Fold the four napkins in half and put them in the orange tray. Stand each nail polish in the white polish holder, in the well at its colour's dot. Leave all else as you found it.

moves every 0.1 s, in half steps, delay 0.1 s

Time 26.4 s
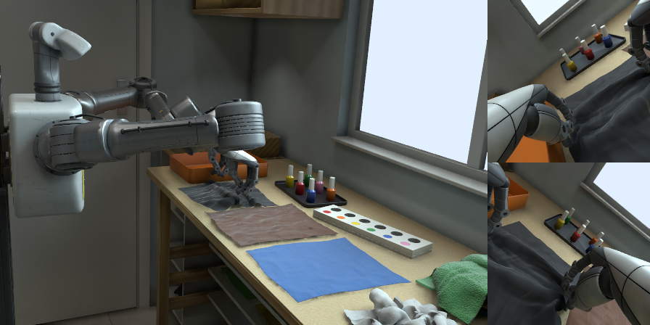C515 R504617622499600500591501541000t521561627i526567634m505540629r489554631e499551524 L484617665500600500409499460000t520441630i526433634m505461629r489445632e410562729

Rt502521486m500503500r500501500 Lt503471479
R498500500t502520486i498478491 L500500498t506474481i497518493m500497500
Rt503514490i499482493m500504501 Lt504482487i497513496m500496502
R498498498t502509493i499485495m500505502 L498498500t503487490i498510497m500495503
R498498498t500497499i498495498m501512505r499509501 L496498500t500500497i498502500m501487505r499492501
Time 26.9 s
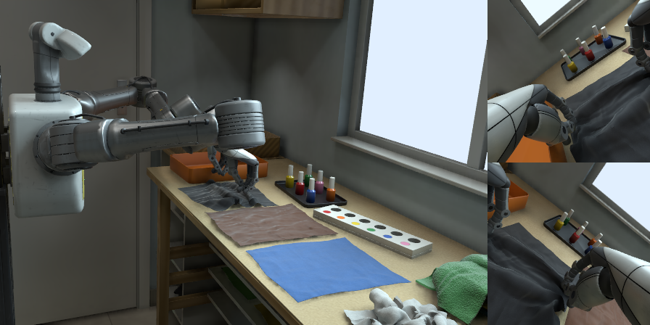C515 R503617622500600500591500541000t521561626i526567634m505543629r489555631e499550524 L484616665499600500409499459000t520441629i526433634m505456630r489445632e410562729

R498500500t494468507i500513502m501532508r499522502 L496500498t495529505i500485503m501469507r499478502
R496502500t492454507i502528502m501542506r500533501 Lt492545505i501472503m501459505r500467501
Rt492452505i501529502m500540502r500532499 L498502498t492549504i500472501m500461502r500468499
R496502498t495469501m500523499 L498502498t495532500
Ri499506499m500511498 L496502496i499495499m500489499r500491498
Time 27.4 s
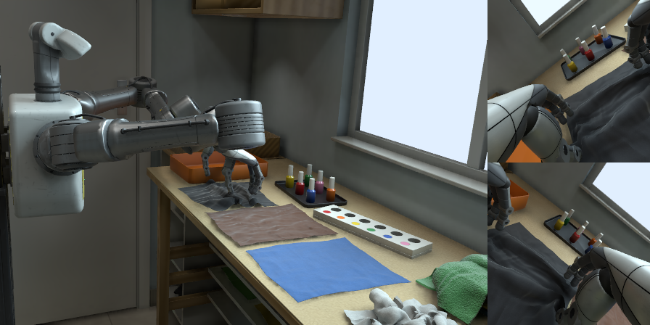C515 R503617622500600500591500541066t512511633i526595637m506592636r488593632e499551525 L484617665499600500409499459067t512490634i526404636m506408636r488407632e410562729

R496502498m500503500 L496502496
R496502500t500499500i499499500m500501500 Lt500501500
R496502500 L498502498
Ri500499500 L498502498t500499500i499501500
R496502498t500501500i500499499 L498502498
